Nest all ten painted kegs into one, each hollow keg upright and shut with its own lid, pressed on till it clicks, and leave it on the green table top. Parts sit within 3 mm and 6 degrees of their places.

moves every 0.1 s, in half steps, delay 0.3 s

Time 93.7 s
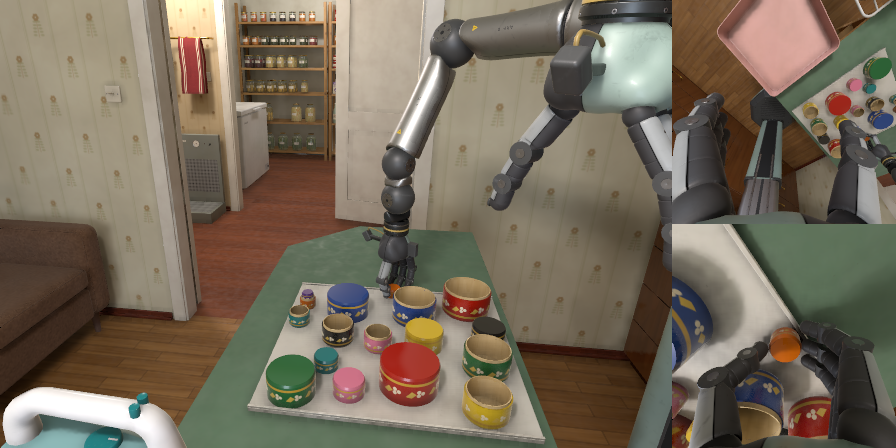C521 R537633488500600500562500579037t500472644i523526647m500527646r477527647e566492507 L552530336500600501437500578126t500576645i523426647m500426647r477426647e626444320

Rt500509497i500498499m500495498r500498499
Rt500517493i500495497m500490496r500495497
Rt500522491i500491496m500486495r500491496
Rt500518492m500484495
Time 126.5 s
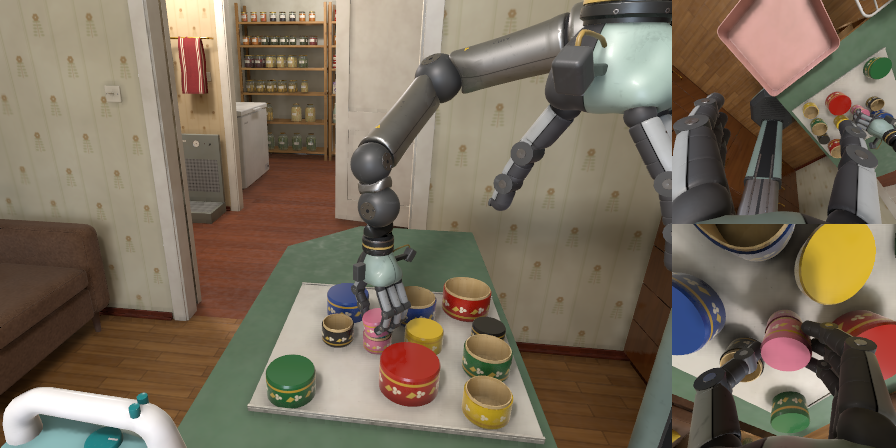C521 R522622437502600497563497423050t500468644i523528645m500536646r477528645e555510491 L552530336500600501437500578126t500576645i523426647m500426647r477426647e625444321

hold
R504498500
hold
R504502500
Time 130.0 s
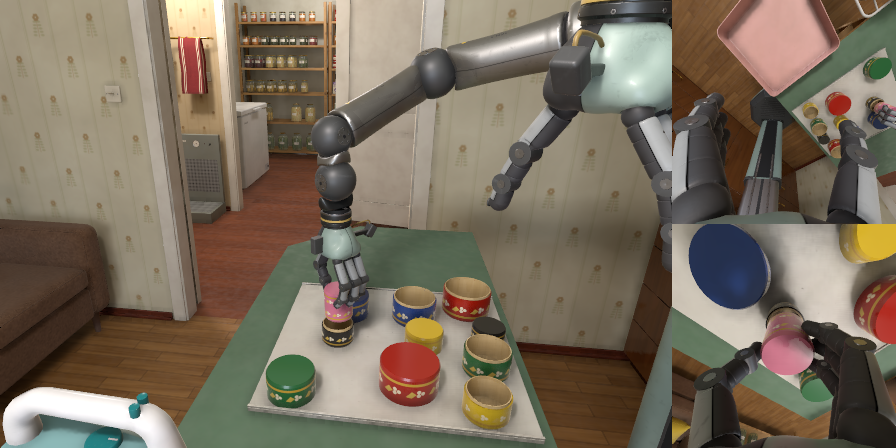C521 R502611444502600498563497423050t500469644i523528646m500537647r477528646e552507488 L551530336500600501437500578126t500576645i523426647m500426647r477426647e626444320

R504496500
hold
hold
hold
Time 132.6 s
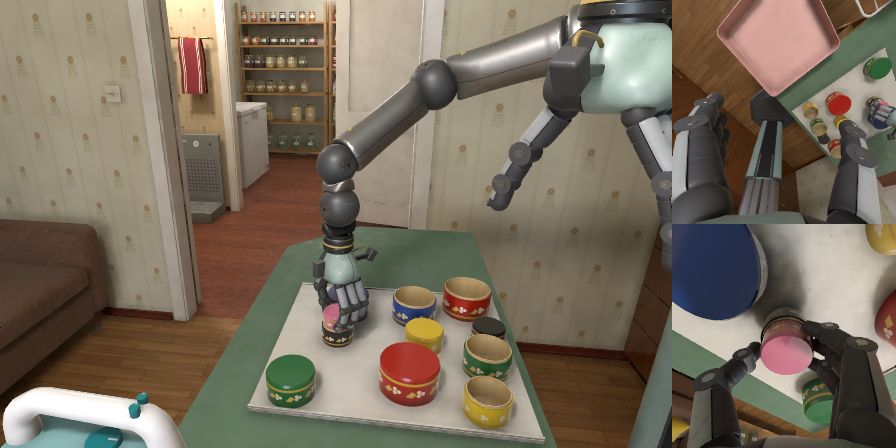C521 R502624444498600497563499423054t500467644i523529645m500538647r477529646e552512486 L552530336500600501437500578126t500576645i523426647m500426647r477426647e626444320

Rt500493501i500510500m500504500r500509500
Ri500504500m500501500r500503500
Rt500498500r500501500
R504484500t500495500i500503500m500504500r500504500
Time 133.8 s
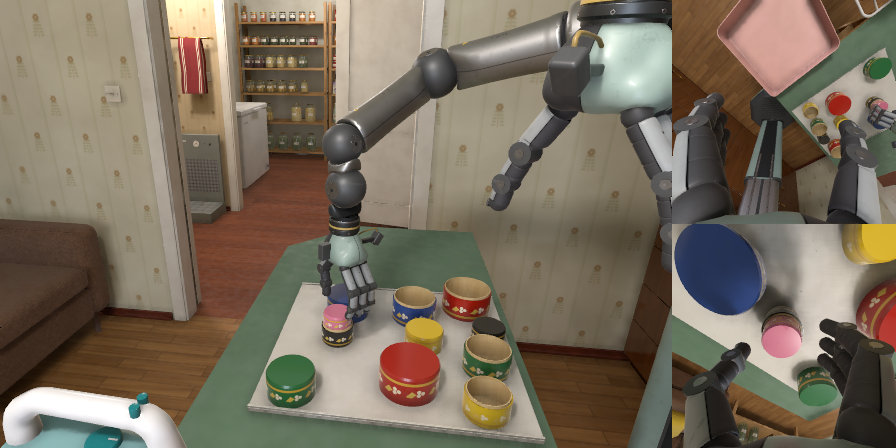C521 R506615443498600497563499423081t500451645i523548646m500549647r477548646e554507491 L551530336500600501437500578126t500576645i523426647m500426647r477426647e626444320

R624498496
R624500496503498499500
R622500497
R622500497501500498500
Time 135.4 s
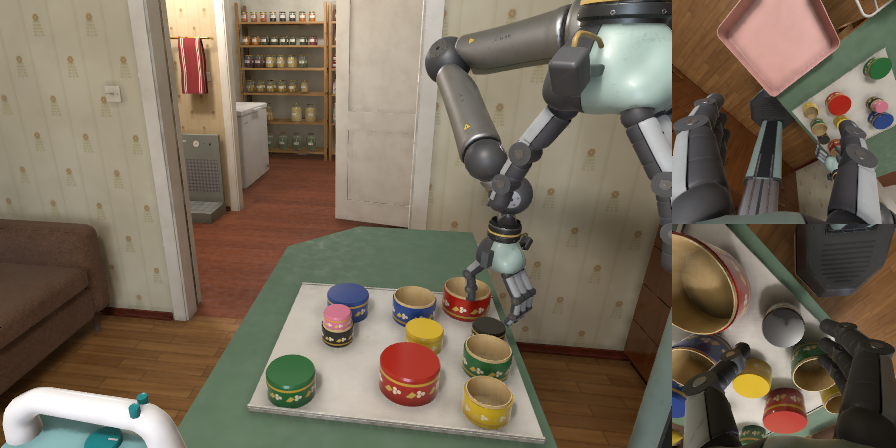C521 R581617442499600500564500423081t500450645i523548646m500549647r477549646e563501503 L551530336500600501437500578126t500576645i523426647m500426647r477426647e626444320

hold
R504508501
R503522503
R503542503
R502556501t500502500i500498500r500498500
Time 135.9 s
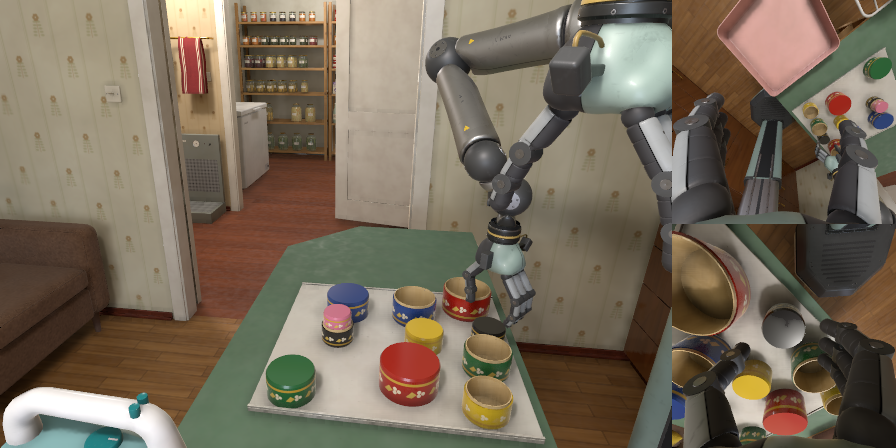C521 R581617442500600500564500423081t500450645i523548646m500549647r477549646e563501503 L552530336500600501437500578126t500576645i523426647m500426647r477426647e626444320

R502546501500500500500t500505500i500495500m500496499r500494500
R502528501
R502512501m500495500
Rt500501500m500499500
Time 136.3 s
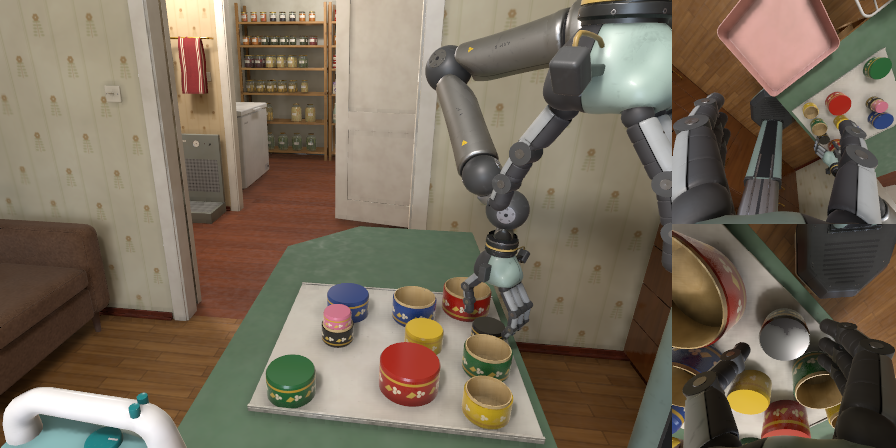C521 R581626443500600500564500423080t500451645i523548646m500549647r477548646e563506502 L552530336500600501437500578126t500576645i523426647m500426647r477426647e626444320

Rt500506500i500496500m500496500r500496500
R504498500t500499500i500497500m500497500r500498500
Rt500503500i500495500m500494500r500495500
Rt500505500i500493500m500492500r500493500
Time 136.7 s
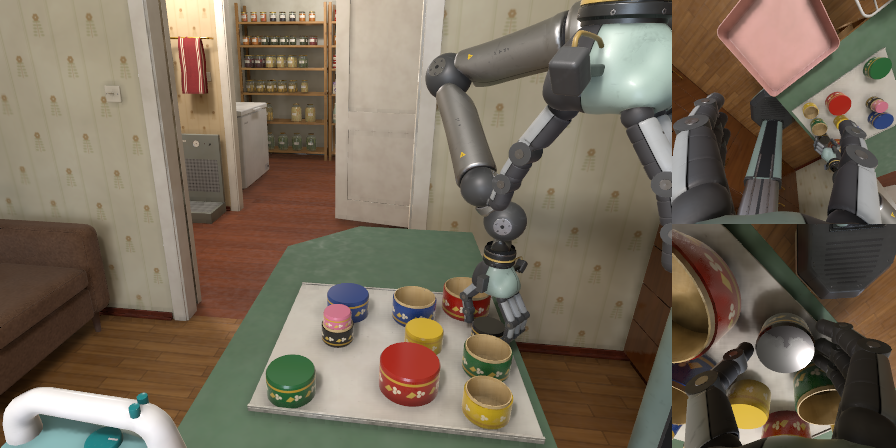C521 R581630443500600500564500423072t500454645i523544646m500544646r477543646e563509501 L552530336500600501437500578126t500576645i523426647m500426647r477426647e626444320

Rt500509500i500490500m500489500r500490500
Rt500507500i500495500m500500501r500495500
Rt500499500i500495500m500501500r500495500
Rt500505499i500498500m500496499r500498500
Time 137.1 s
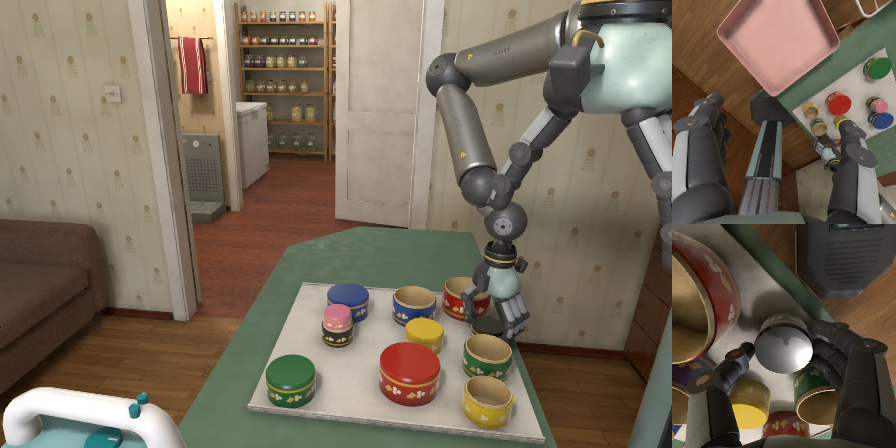C521 R581630443500600500564500423064t500457645i523539646m500539646r477538646e563509501 L552530336500600501437500578126t500576645i523426647m500426647r477426647e626444320

Rt500515497i500493499m500489498r500493499
Rt500526494i500490498m500485498r500489498
Rt500526494i500489498m500485498r500488498
Rt500526494i500488498m500483498r500487498
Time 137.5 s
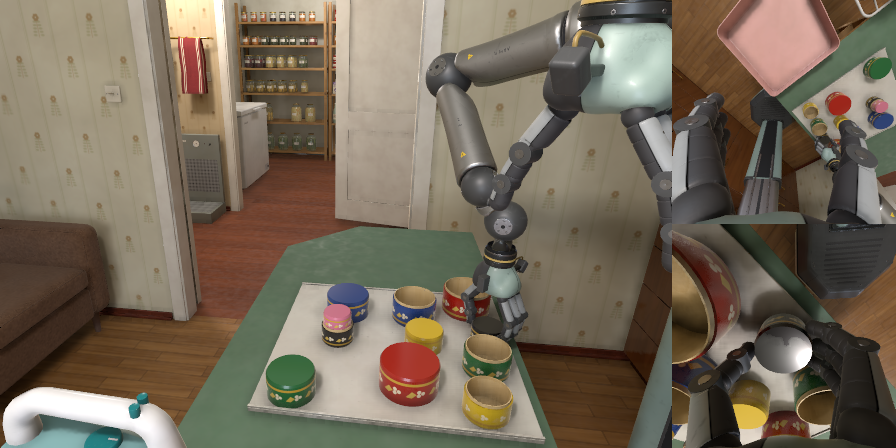C521 R581630443500600500564500423062t500459645i523532647m500539646r477533646e563509501 L552530336500600501437500578126t500576645i523426647m500426647r477426647e626444320

Rt500526494m500482497r500486497
Ri500488497
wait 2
R503486499
R500470500
R491444501
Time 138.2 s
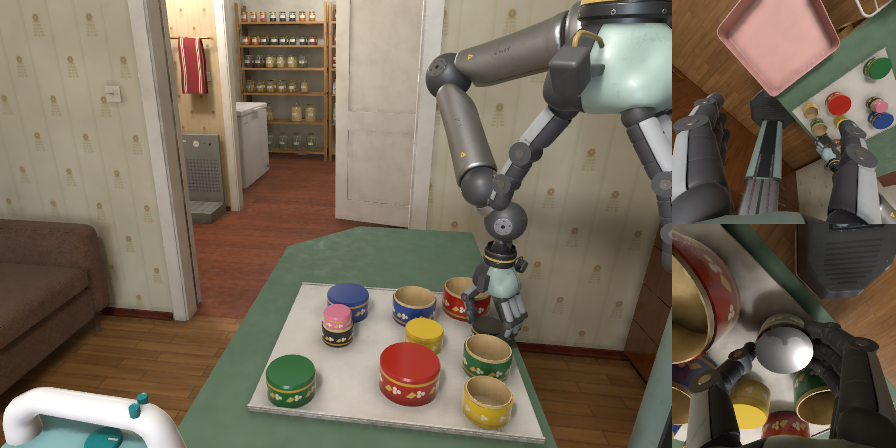C521 R581630443500600500564500423060t500461644i523531646m500538646r477532646e563509501 L552530336500600501437500578126t500576645i523426647m500426647r477426647e626444320

R477420499
R442412498
R409420500
R389448503
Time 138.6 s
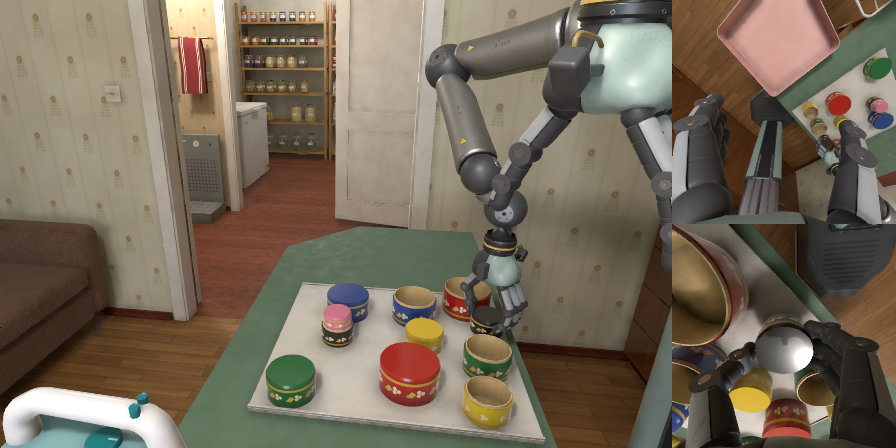C521 R579621443500600500564500423060t500461644i523531646m500538646r477532646e563505502 L552530336500600501437500578126t500576645i523426647m500426647r477426647e626444320

R381476502
R376490502
R377496500
R377498500
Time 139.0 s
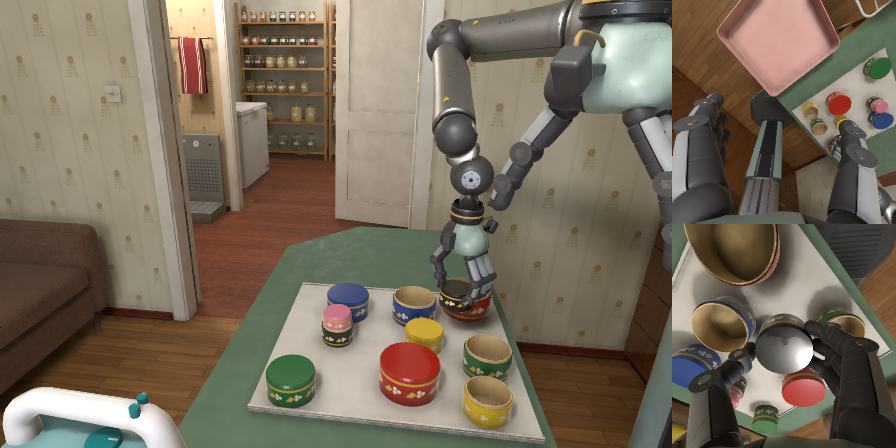C521 R562608443500600500564500423060t500461644i523531646m500538646r477532646e563493505 L552530336500600501437500578126t500576645i523426647m500426647r477426647e626444320

R382498500
R381496502e472532463
R385496501
R396496501
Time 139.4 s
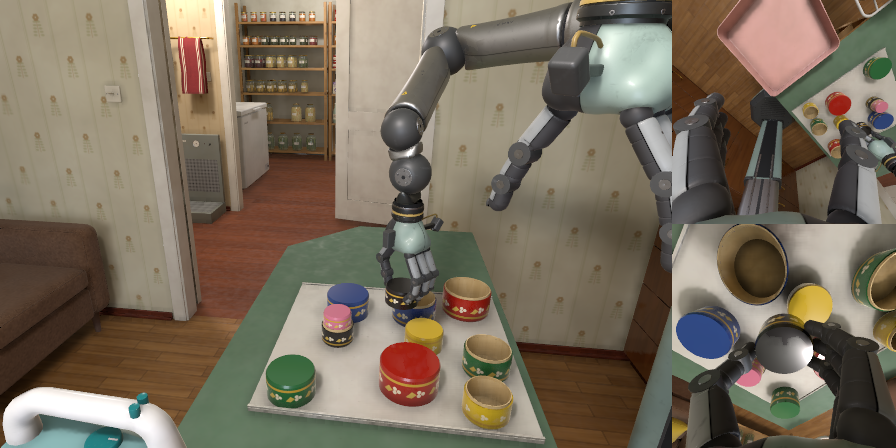C521 R531607443500600500564500423060t500461644i523531646m500538646r477532646e560496502 L551530337500600500438500578126t500576645i523426647m500426647r477426647e626444320

R421498503
R452496500
R483498500
R497504501
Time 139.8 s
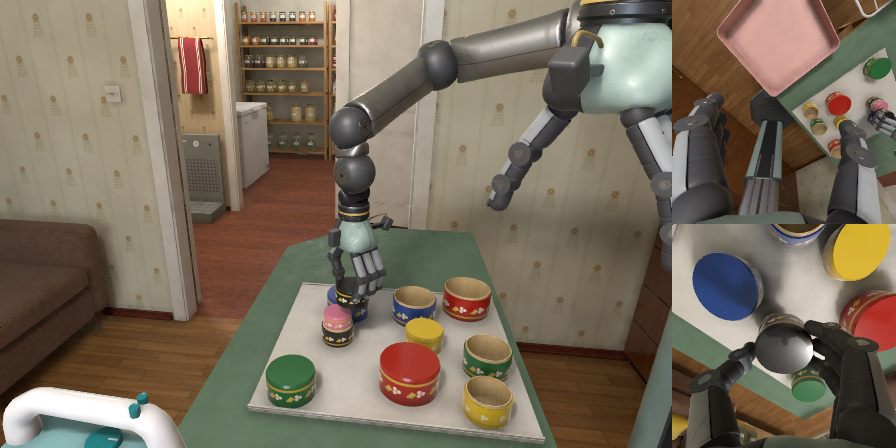C521 R510607444500600500564499423060t500461644i523531646m500538646r477532646e554503493 L551530336500600500438500578126t500576645i523426647m500426647r477426647e626444320

R502508501
R504510500
R503508499
hold
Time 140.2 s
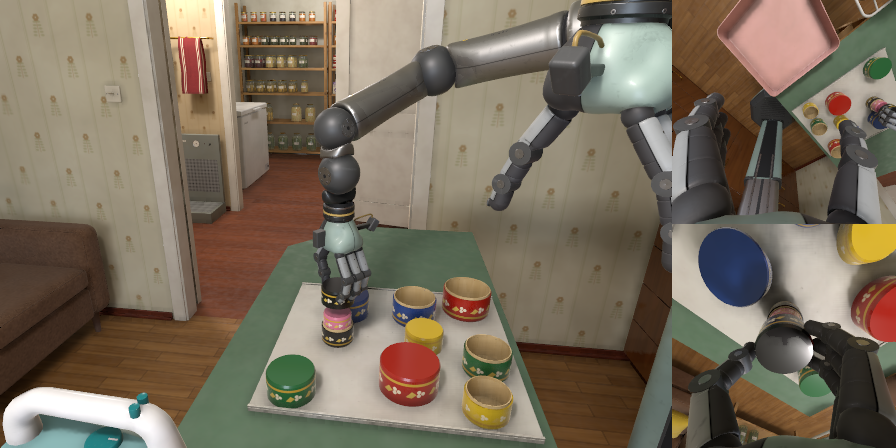C521 R502608444500600500564500423060t500461644i523531646m500538646r477532646e552505490 L552530336500600501438500578126t500576645i523426647m500426647r477426647e626444320

hold
hold
hold
R503502499498500499500
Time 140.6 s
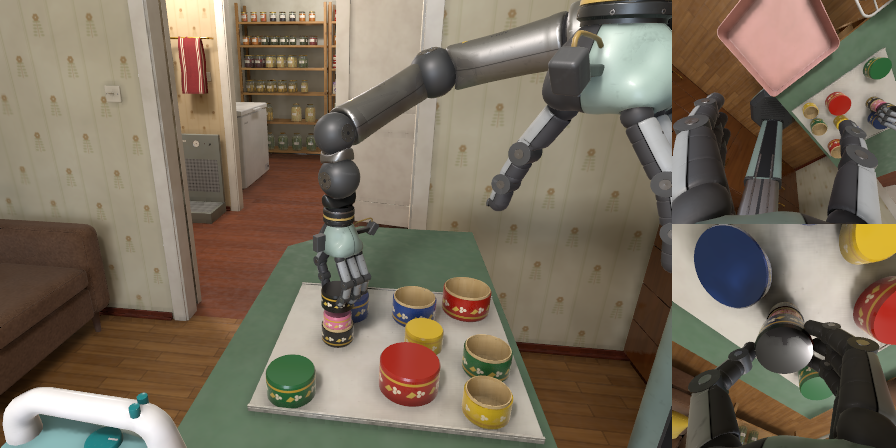C521 R502610444500600500564500423060t500461644i523531646m500538646r477532646e552506489 L551530336500600501437500578126t500576645i523426647m500426647r477426647e626444320

R501508496496500500500
R501516496
R503520499
R504526500
R504530501
R504528501
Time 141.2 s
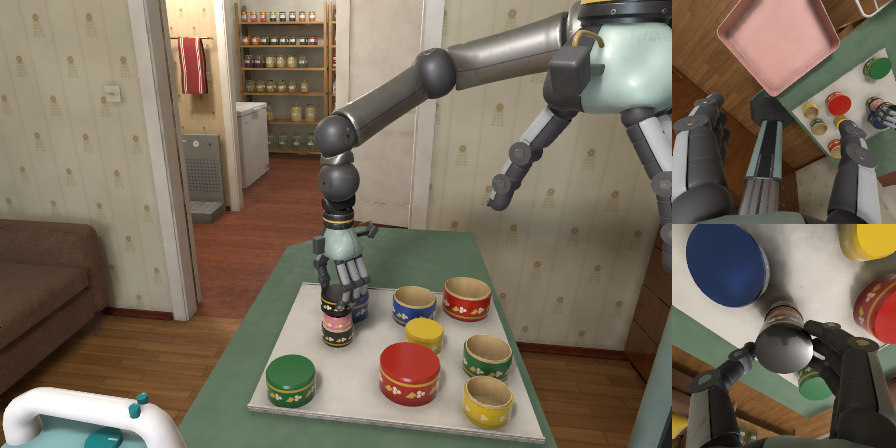C521 R502612443500600498564499423060t500461644i523531646m500538646r477532646e552507489 L551530336500600501437500578126t500576645i523426647m500426647r477426647e626444320

R503520499
R502514501
R503510499
R504510500
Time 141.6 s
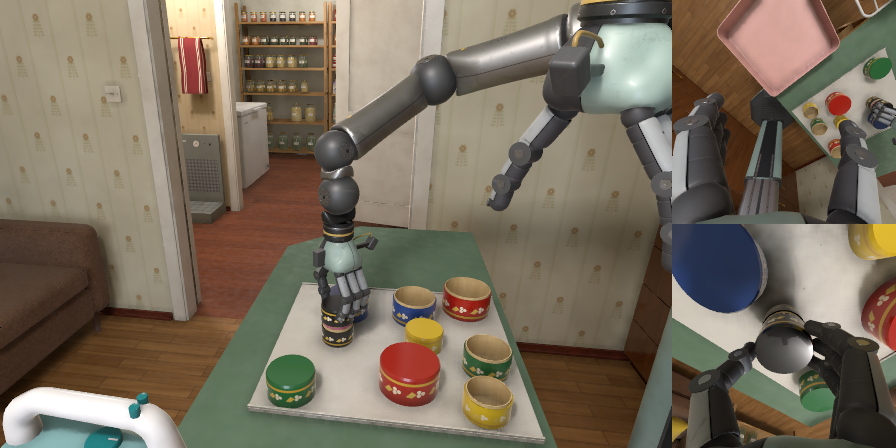C521 R502618443500600498564499423060t500461644i523531646m500538646r477532646e552510487 L551530336500600501437500578126t500576645i523426647m500426647r477426647e626444320

R504514500
R504512501
R504516501
R504516501
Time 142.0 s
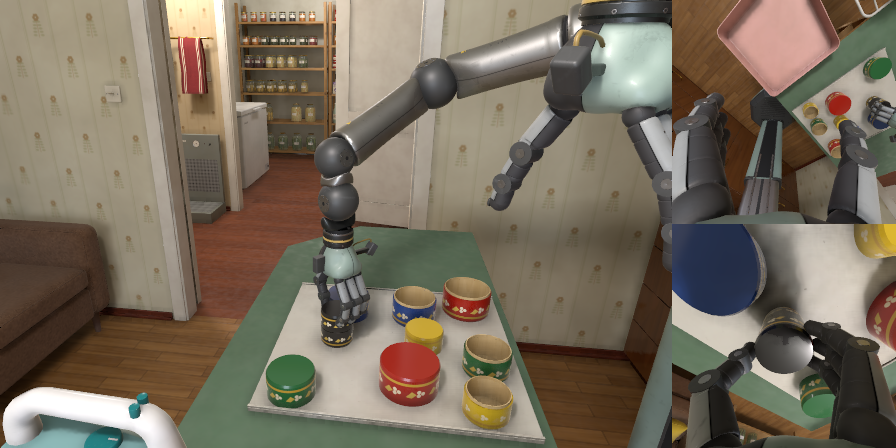C521 R502621443500600498564499423059t500461644i523531646m500538646r477532646e552512486 L552530336500600501437500578126t500576645i523426647m500426647r477426647e626444320

Rm500484498r500487498
hold
hold
R504508500
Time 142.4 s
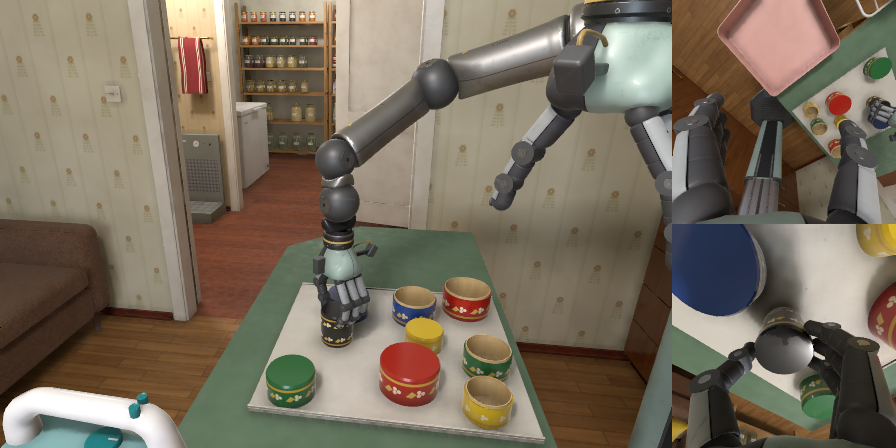C521 R502622443499600498564499423059t500461644i523531646m500538646r477532646e552512486 L552530336500600501437500578126t500576645i523426647m500426647r477426647e625444320

R504498500
R507472499
R514444493
R535424473
R562420452
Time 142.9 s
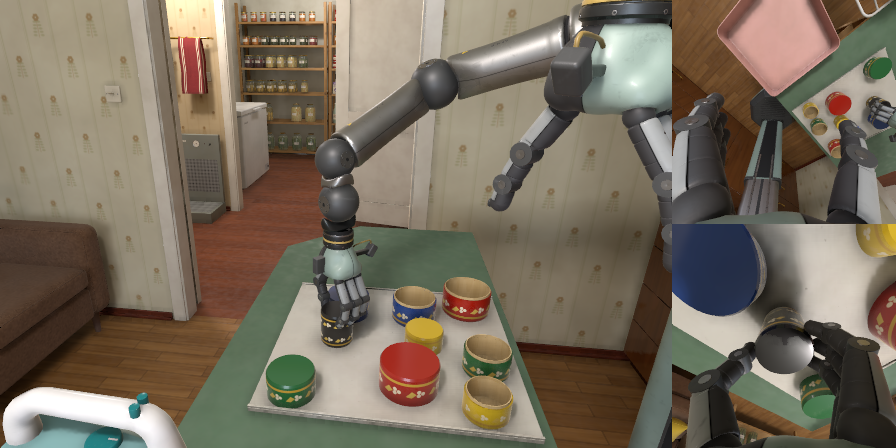C521 R502621443499600498564499423059t500461644i523531646m500539646r477532646e552512486 L552531336500600501437500578126t500576645i523426647m500426647r477426647e625444321

R585442433
R597466420
R601488415
R601496415
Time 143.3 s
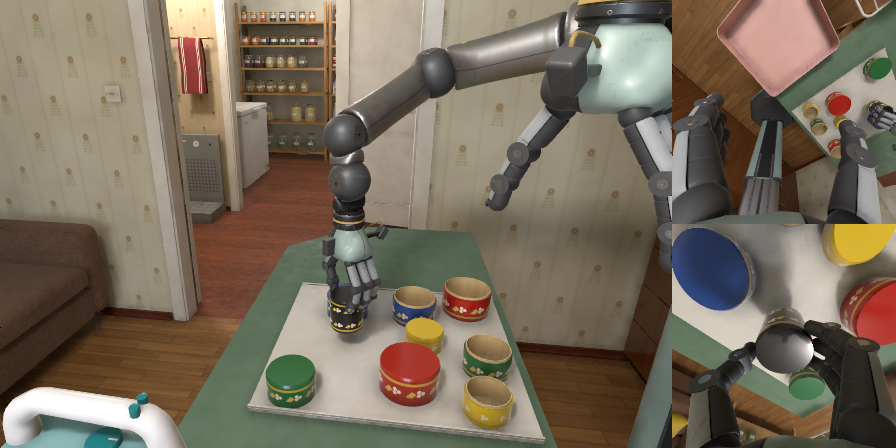C521 R509608438499600498564499423060t500461644i523531646m500539646r477532647e553506491 L551530337500600500438500578126t500576645i523426647m500426647r477426647e626444320

R604500412e478528452
R603500414e469514438
R604498412e462506422
R603498414e460502411
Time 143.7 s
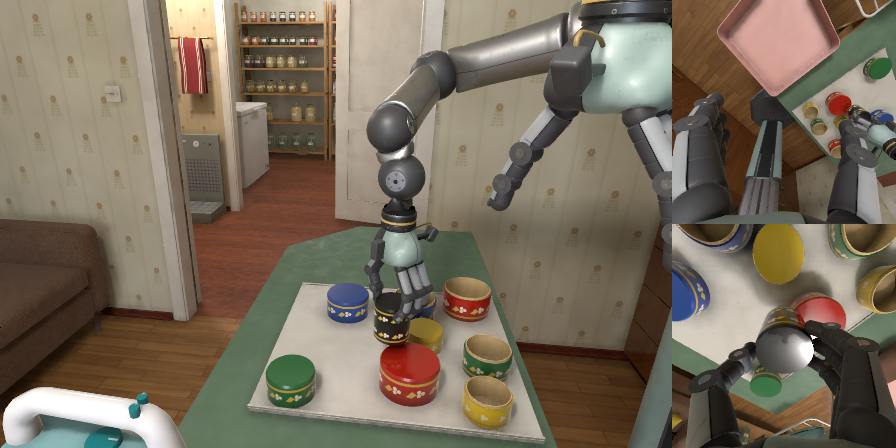C521 R530604420499600498564499423060t500461644i523531646m500539646r477532647e552509487 L551530336500600501437500578126t500576645i523426647m500426647r477426647e626444320

R593498423e464498408
R580498435501502498500e469492410
R553498459e480490438
R527498481e489490468
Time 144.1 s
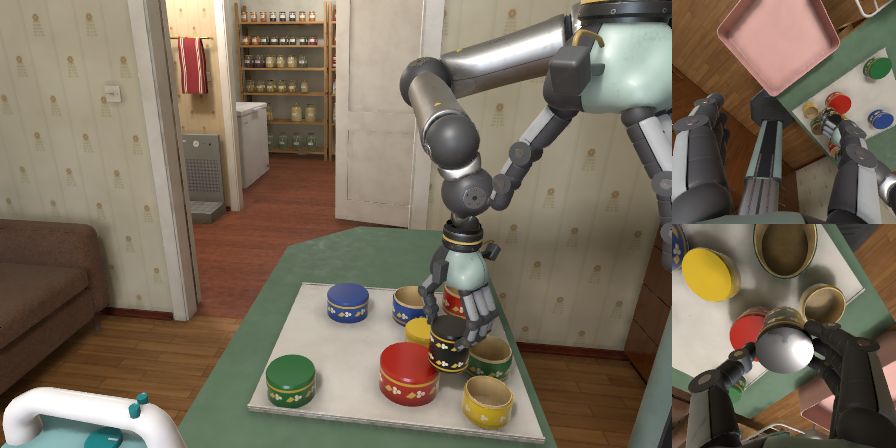C521 R552604401499600498564499423060t500461644i523531646m500539646r477532647e544511472 L552530336500600500438500578126t500576645i523426647m500426647r477426647e626444320

R510504496e494492487
R504508500e496494494
R503508499e497496497
R503506499e497494497
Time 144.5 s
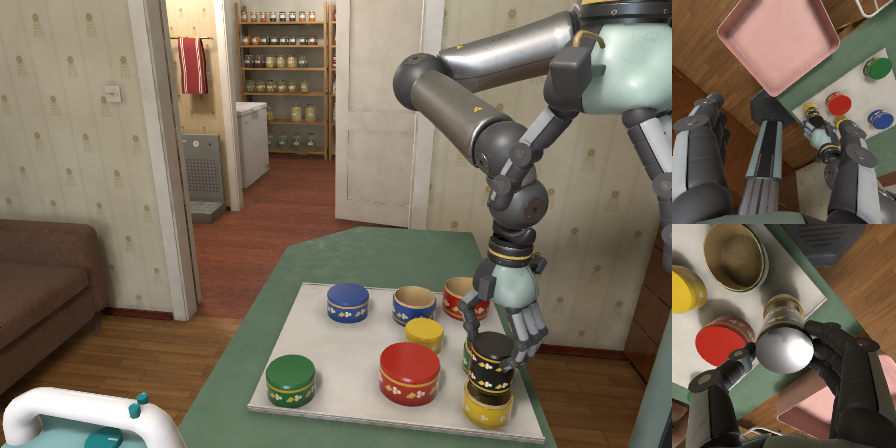C521 R563604391500600499563499423060t500461644i523531646m500539646r477532647e540509458 L552530336500600501437500578126t500576645i523426647m500426647r477426647e626444320

R503504499e499498497
Re499498497
hold
hold
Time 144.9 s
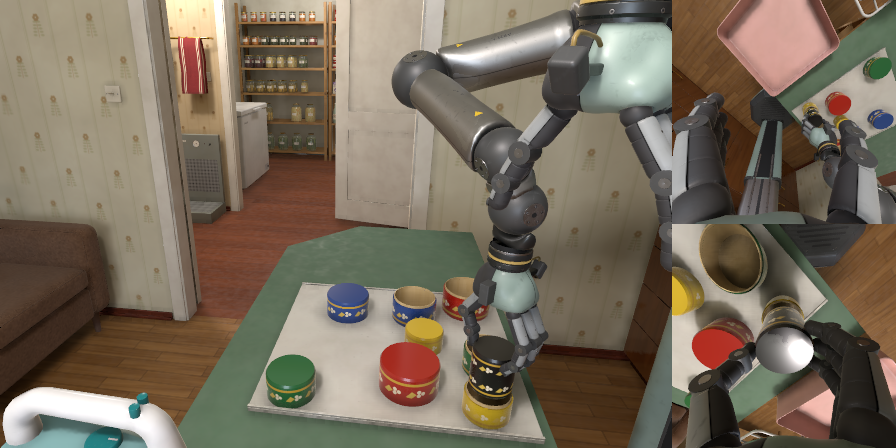C521 R563606391500600498563499423060t500461644i523531646m500539646r477532647e539508456 L551530337500600500438500578126t500576645i523426647m500426647r477426647e626444320

hold
R506502502497500501500
R507508505497500503500
R504516506
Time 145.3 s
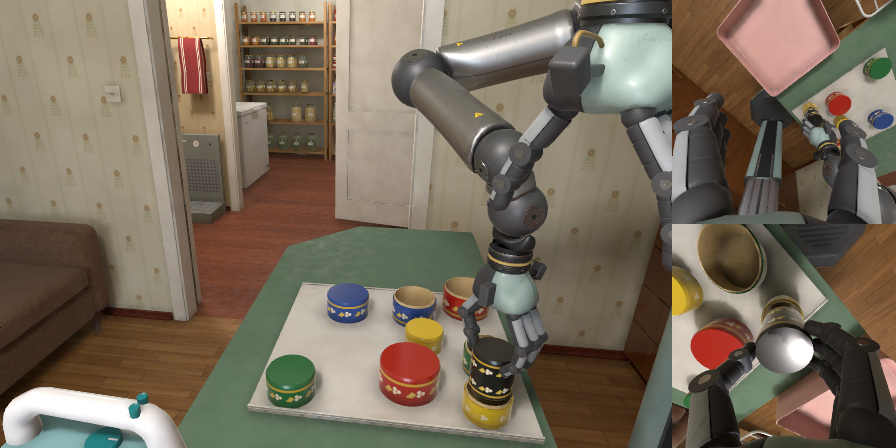C521 R563606391500600498563499423060t500461644i523531646m500539646r477532647e539508456 L552530336500600501437500578126t500576645i523426647m500426647r477426647e626444320

R503520503499500502500
R504528501
R503532499
R502534501
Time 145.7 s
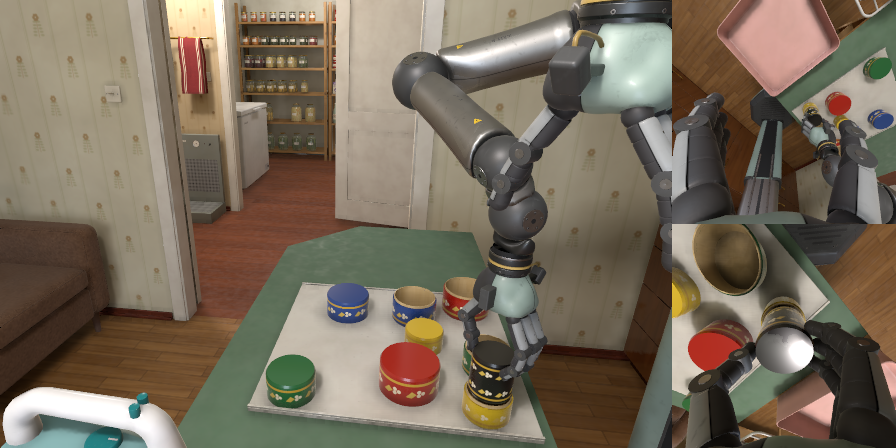C521 R564609392499600497563499423060t500461644i523531646m500539646r477532647e540509458 L552530337500600501437500578126t500576645i523426647m500426647r477426647e626444320

R502532501
R504522500
R506512500
R504504500
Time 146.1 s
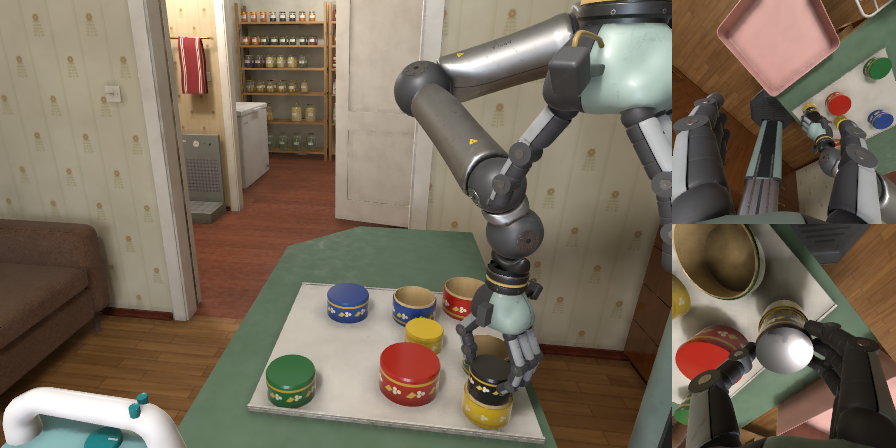C521 R564617392498600497563499423060t500461644i523531646m500539646r477532647e541513457 L551530336500600501437500578126t500576645i523426647m500426647r477426647e626444320

hold
hold
R503498499t500520497i500491499m500487499r500490498
R503500499t500507500i500497500m500496500r500497500
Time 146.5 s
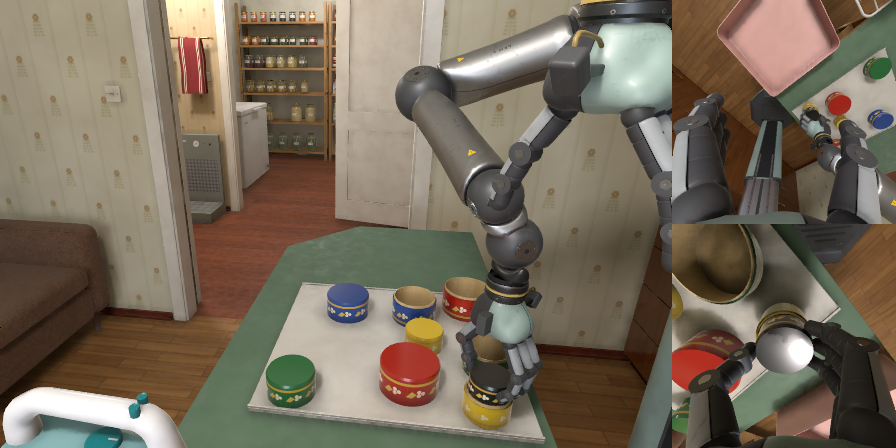C521 R564620392498600497563499423060t500461644i523531646m500539646r477532647e541515457 L552530336500600501437500578126t500576645i523426647m500426647r477426647e626444320

Rt500499500i500501500m500501500r500501500
hold
Ri500501500m500501500r500501500
Rt500500499i500501500m500501500r500501500
Rt500498500i500503500m500503500r500503500
Rt500493500i500509500m500506500r500509500
Rt500491501i500514500m500507500r500512500
Rt500494500i500510500m500504500r500509499
Rt500499500i500505500m500501500r500504500
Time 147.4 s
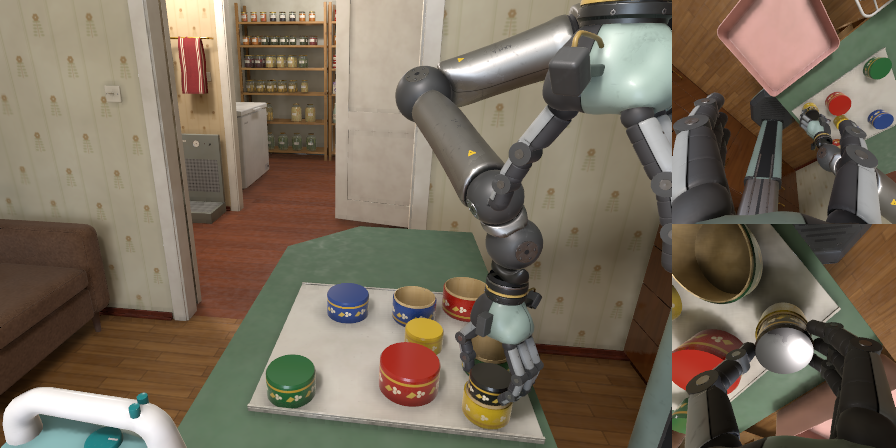C521 R564620392498600497563499423066t500458644i523535646m500542647r477536647e541515457 L551530336500600501437500578126t500576645i523426647m500426647r477426647e626444320

Rt500499500i500502500r500502500
R504488500t500497500i500505500m500504500r500505500
R504474501t500493500i500508500m500507500r500508500
R500460506m500506500
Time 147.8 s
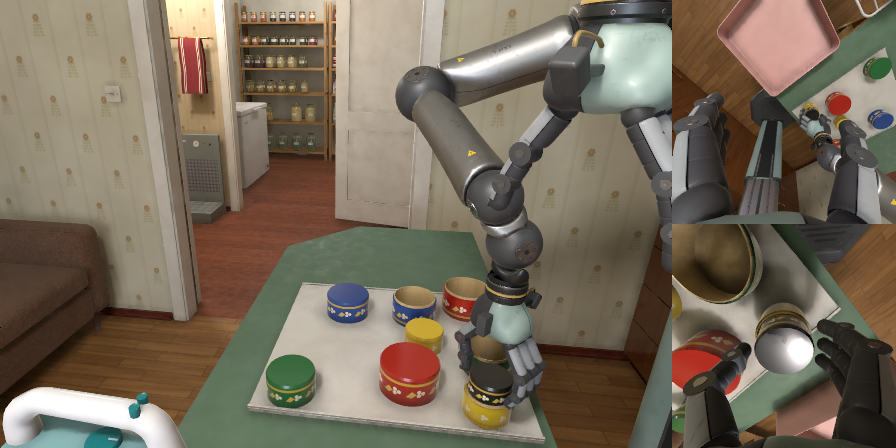C521 R564620392498600497563499423077t500452645i523545646m500547647r477545646e541515457 L552530336500600501437500578126t500576645i523426647m500426647r477426647e626444320

R494452519r500504500
R485462548
R472482579503500499500
R463494604e526460597
